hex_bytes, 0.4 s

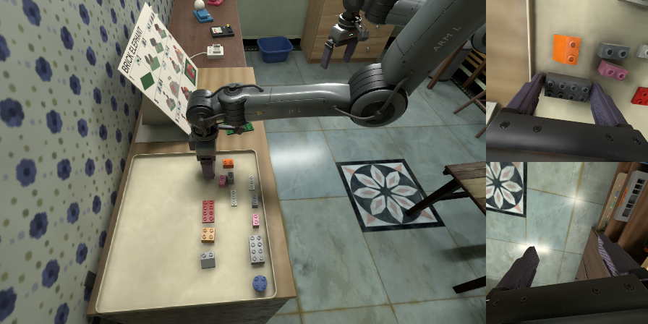R 355 482 854, 0 100 0, -89 0 -45, 94. L -85 586 448, 0 100 0, 3 0 -100, 74. Base. Camera 609, 2 79 61, 100 -3 0

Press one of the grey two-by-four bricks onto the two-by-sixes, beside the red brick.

8008008008008008000008027FD805800800800712800800800
